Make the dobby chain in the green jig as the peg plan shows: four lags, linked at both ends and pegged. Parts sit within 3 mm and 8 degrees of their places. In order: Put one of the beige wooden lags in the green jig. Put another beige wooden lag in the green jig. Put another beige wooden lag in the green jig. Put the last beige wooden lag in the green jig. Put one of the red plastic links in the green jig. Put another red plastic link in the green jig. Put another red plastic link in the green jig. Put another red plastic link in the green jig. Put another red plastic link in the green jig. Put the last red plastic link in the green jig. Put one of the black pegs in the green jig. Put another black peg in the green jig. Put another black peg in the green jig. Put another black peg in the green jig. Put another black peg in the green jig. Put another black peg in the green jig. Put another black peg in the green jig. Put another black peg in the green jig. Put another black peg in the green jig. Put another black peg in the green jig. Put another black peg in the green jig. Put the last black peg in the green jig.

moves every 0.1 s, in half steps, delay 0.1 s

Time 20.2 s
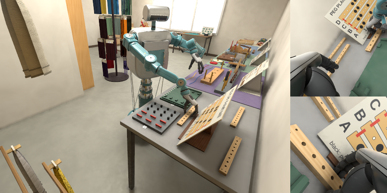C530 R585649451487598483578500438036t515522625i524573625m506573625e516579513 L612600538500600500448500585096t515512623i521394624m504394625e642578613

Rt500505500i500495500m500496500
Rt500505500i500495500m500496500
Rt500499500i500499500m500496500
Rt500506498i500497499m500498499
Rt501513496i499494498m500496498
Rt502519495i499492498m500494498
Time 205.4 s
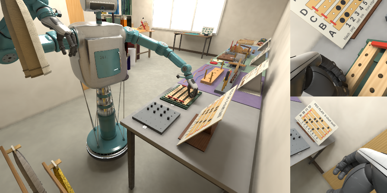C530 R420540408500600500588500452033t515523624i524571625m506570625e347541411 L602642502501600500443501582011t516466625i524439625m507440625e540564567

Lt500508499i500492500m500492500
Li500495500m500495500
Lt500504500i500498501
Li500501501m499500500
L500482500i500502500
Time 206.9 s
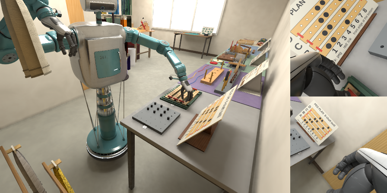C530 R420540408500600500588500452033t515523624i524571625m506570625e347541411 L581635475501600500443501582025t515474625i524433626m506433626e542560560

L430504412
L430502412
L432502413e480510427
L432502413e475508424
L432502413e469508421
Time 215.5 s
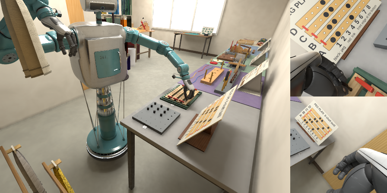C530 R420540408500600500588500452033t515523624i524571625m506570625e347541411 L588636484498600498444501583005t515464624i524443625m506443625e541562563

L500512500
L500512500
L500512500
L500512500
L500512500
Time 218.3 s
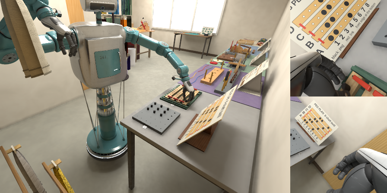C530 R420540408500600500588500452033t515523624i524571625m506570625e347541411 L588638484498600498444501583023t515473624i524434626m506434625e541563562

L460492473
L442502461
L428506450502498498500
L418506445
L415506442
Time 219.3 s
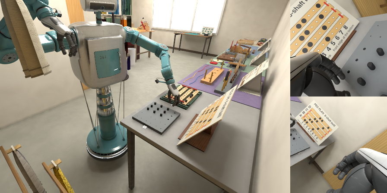C530 R420540408500600500588500452033t515523624i524571625m506570625e347541411 L554636462500600499443501582025t515474624i524433626m506433625e539567552

L482502487
L493500495
hold
hold
hold
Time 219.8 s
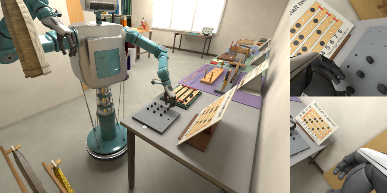C530 R420540408500600500588500452033t515523624i524571625m506570625e347541411 L549636458500600500443500582025t515474624i524433626m506433625e538569549

hold
hold
L502502502
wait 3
L500512500
L498526498
L498532498
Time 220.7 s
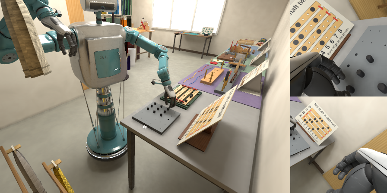C530 R420540408500600500588500452033t515523624i524571625m506570625e347541411 L549638458500600500443500582025t515474624i524433626m506433625e537570549

L500530500
L498518500
hold
L500502500
Lt500497500i500504500m500503500
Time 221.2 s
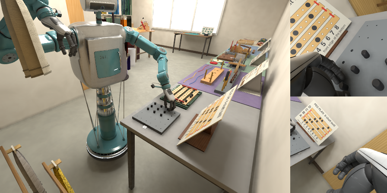C530 R420540408500600500588500452033t515523624i524571625m506570625e347541411 L549643458500600500443500582025t515474624i524433626m506433625e536572548

Lt500495500i500506500m500505500
Lt500495500i500506500
Lt500495500i499506500m500505500
Lt500496500i499506500m500505500
Lt500496500i500506500m500505500
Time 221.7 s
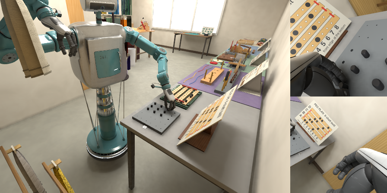C530 R420540408500600500588500452033t515523624i524571625m506570625e347541411 L549643458500600500443500582014t515468624i524440626m506438625e536572548

Lt500496500i500505500m500505500
Lt500501500i500501499m500505500
Lt500497499i499504499m500501499
Lt501491497i499505498m500502498
Lt501488497i499506498m500502498
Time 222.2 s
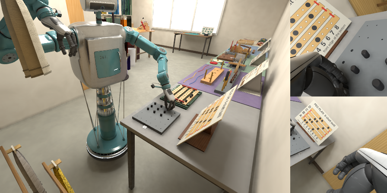C530 R420540408500600500588500452033t515523624i524571625m506570625e347541411 L549643458500600500443500582008t515468625i524444626m506444625e536572548

Lt501490497
L500496500
L500478500m500504498
L500458500
L502444502e516470511
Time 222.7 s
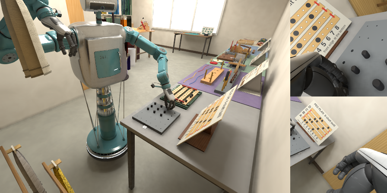C530 R420540408500600500588500452033t515523624i524571625m506570625e347541411 L549642458500600500443500582007t515466624i524445626m506443625e536571548

L507440507e518466515
L520460524e515474527
L533484541e511482539
L548498559
L560500574
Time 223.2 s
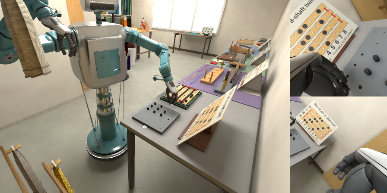C530 R420540408500600500588500452033t515523624i524571625m506570625e347541411 L553631463500600500443500582007t515466624i524445626m507443625e540565554

L567502581
L568500583
L568500583
L568500583e500474555
L568500585t502490497i498506498e499474549
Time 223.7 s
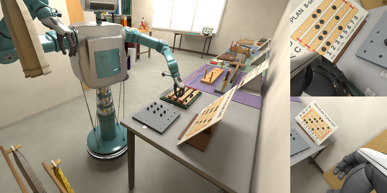C530 R420540408500600500588500452033t515523624i524571625m506570625e347541411 L572631486500600500443500582006t515466624i524445626m507443625e541558574

L568498583
L568500583
L568500583
L567500581t502489497
L562500576i499508497m499505498
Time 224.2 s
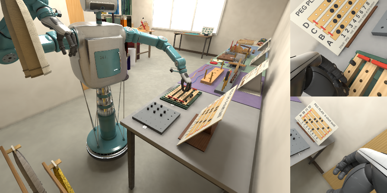C530 R420540408500600500588500452033t515523624i524571625m506570625e347541411 L589630506500600500443500582006t515466624i524445626m507443625e540555583

L550502562t503488496
L535504543i498508497
L520512524
L506520509
L502516502
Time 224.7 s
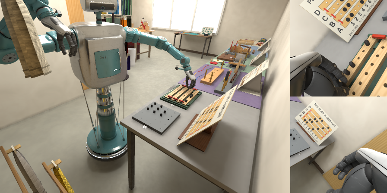C530 R420540408500600500588500452033t515523624i524571625m506570625e347541411 L601632521500600500443500582006t516465624i524445626m506444625e539556585

L500506500
hold
hold
hold
L500502500
L500506498498500500500
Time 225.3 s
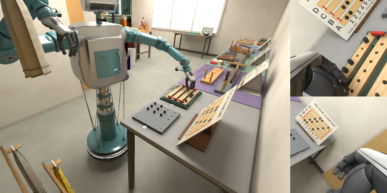C530 R420540408500600500588500452033t515523624i524571625m506570625e347541411 L601634521500600500443500582006t516465624i524445626m506444625e539557585

L500510498
L500510500
L500510500
L498512500
L498512500
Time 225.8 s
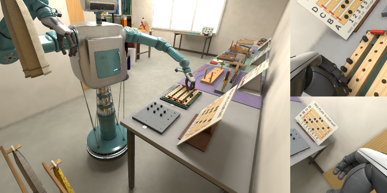C530 R420540408500600500588500452033t515523624i524571625m506570625e347541411 L601636521500600499443501582006t516465624i524445626m506444625e539558584

L500512500
L502512500
L500512500
L500512500
L500512500
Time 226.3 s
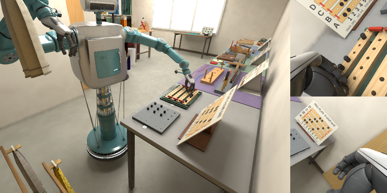C530 R420540408500600500588500452033t515523624i524571625m506570625e347541411 L601639521500600499443501582006t516465624i524445626m506444625e539560583

L500512500
L500510500t501488496
hold
hold
hold
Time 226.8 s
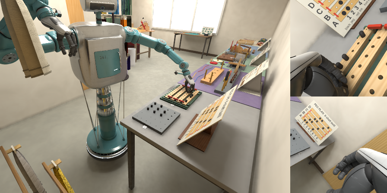C530 R420540408500600500588500452033t515523624i524571625m506570625e347541411 L601641521500600499443501582007t515467624i525444626m506444625e539561582

Lt501493498i499504498m500502499
Lt500499500i500501500m500501500
Lt500501500i500499500m500499500
Lt500501500i500498500m500498500
Lt500502500i500498500m500497500
Lt500502500i500497500m500497500
Lt500507500i500489500m500492500
Lt500505500i499488499
L500500500t500502500i499489499
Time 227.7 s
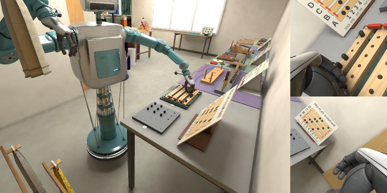C530 R420540408500600500588500452033t515523624i524571625m506570625e347541411 L601642521500600499443501582019t515472624i524437626m506438625e539562582

Li499497500m501498501
L500488500i500502501
L498462498e504472513
L492454488t500501500i500502500m500499500e506466513
L478470474
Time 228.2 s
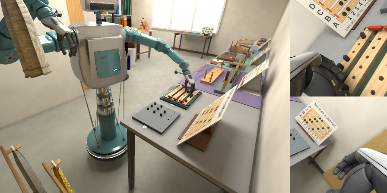C530 R420540408500600500588500452033t515523624i524571625m506570625e347541411 L601637520500600499443501582023t515472624i524433626m507434626e539557584

L461492454
L447500434
L435502419
L430502412
L429502410
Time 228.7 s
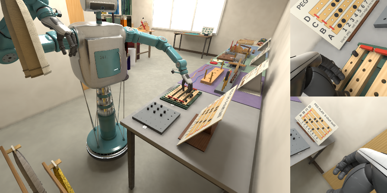C530 R420540408500600500588500452033t515523624i524571625m506570625e347541411 L589635507500600499443501582025t515473624i523434625m506433625e540556582

L429502410500500500500
L428504412
L428504412e504518444
L429502410
L429500410
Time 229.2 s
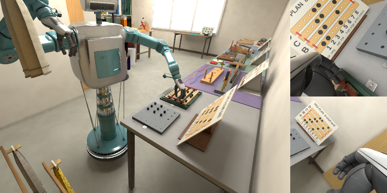C530 R420540408500600500588500452033t515523624i524571625m506570625e347541411 L568636481500600499443501582025t515473624i523434625m506433625e541562566

L428502412
L428504412
L430504414
L435502421e481514425
L447502436
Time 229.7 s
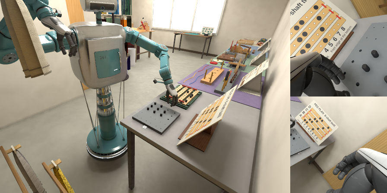C530 R420540408500600500588500452033t515523624i524571625m506570625e347541411 L549636458500600500443500582025t515473624i523434625m506433625e537569547

L465500455
L480502476
L492500490
L498500498
hold
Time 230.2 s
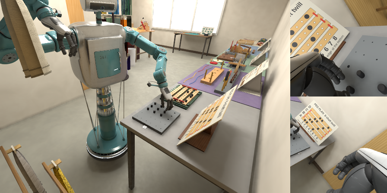C530 R420540408500600500588500452033t515523624i524571625m506570625e347541411 L542636449500600499443501582025t515473624i523434625m506433625e535570540

hold
L500514500
L500528500502500500500
L500534500
L500528500
L498518500
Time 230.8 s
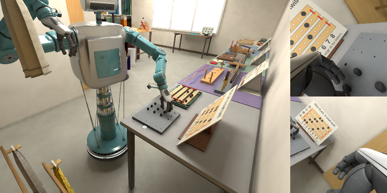C530 R420540408500600500588500452033t515523624i524571625m506570625e347541411 L542641449500600500443500582025t515473624i523434625m506433625e534572539

hold
hold
Lt500497500i500503500m500503500
Lt500495500i500505500m500505500
Li500505500m500505500
Lt500496500i500505500m500506500
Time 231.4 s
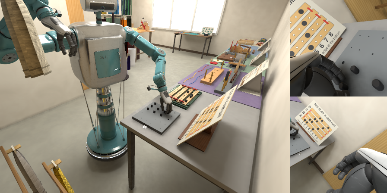C530 R420540408500600500588500452033t515523624i524571625m506570625e347541411 L542643449500600500443500582018t515470624i523437626m506437626e533573539

Lt500496500i500505500m500506500
Lt500496500i500505500m500506500
Lt500496500i500506500m500506500
Lt500501500i500506500m500500499
Lt501495498i500502499m500503498
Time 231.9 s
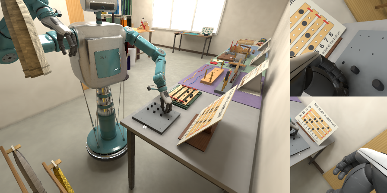C530 R420540408500600500588500452033t515523624i524571625m506570625e347541411 L542643449500600500443500582009t515467625i524444626m507443626e533573539

Lt501489497i499502498m500504498
L500498502
L500480502
L502458500t501492498i499504499m499505498
L504442503i499505498
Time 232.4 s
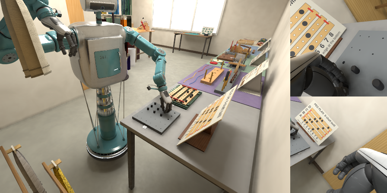C530 R420540408500600500588500452033t515523624i524571625m506570625e347541411 L542640449500600500443500582007t515465624i524443625m507443626e534571540

L508440510e522466514
L522460526
L537486545
L552498564
L563502578
